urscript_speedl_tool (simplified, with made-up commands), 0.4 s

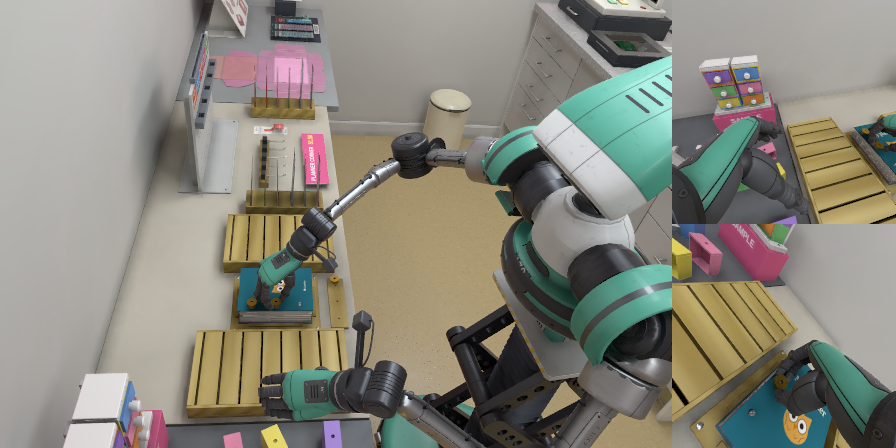R -57 967 825, 1 100 0, -90 0 -44, 13, tips 12 34 124, 23 63 125, 6 61 124, -10 40 60, -21 40 54. L 6 830 526, -10 83 55, 99 1 16, 96, tips 15 12 123, 21 -106 124, 4 -106 125, -13 -107 122, -28 -104 102. Base. Camera 1001, 6 65 75, 100 -9 0

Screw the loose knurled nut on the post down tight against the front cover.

right: speedl(in_tool([0.002, 0.002, -0.001, -0.02, -0.01, 1.18]), a=5)
right: rq_move(255)
right: set_thumb([0.003, 0.002, -0.003])
right: set_index([0.000, 0.000, 0.000])
right: set_middle([0.000, 0.000, 0.000])
right: set_ring([0.000, 0.001, -0.003])
right: set_little([-0.002, 0.000, -0.006])
left: speedl(in_tool([0.000, 0.000, 0.000, 0.00, 0.00, 0.00]), a=5)
left: rq_move(0)
left: set_thumb([0.000, 0.000, 0.000])
left: set_index([0.000, 0.000, 0.000])
left: set_middle([0.000, 0.000, 0.000])
left: set_ring([0.000, 0.000, 0.000])
left: set_little([0.000, 0.000, 0.000])
set_base([0.000, 0.000, 0.000])
